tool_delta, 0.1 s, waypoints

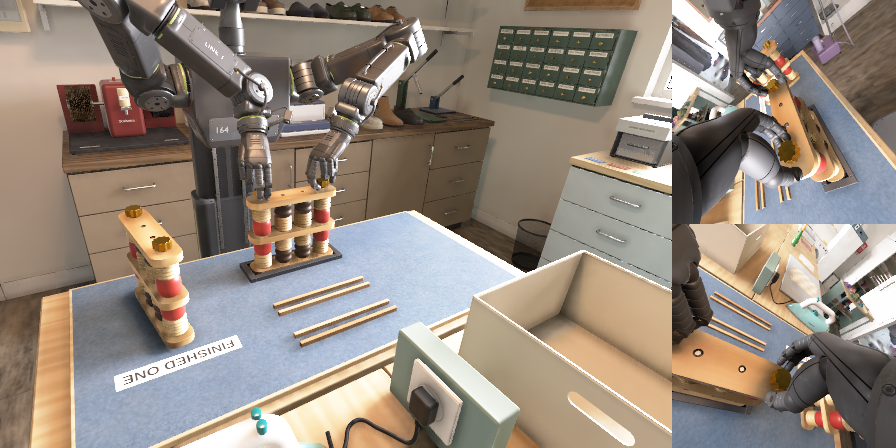R -140 313 771, -3 100 8, 24 8 -97, 37, tips 12 15 104, 20 64 105, 5 64 105, -9 34 54, -18 33 49. L -11 316 846, 7 100 6, 72 -9 69, 36, tips 12 -15 105, 20 -64 105, 5 -64 105, -9 -34 54, -18 -33 49. Base. Camera 526, 2 45 89, 100 -5 0

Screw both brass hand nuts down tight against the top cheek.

R500500500499498462499t499500500i500500500m500500500r500500501l500500500 L502499499501504461501t500500500i500500500m500500500r500500501l500500501 B500500500
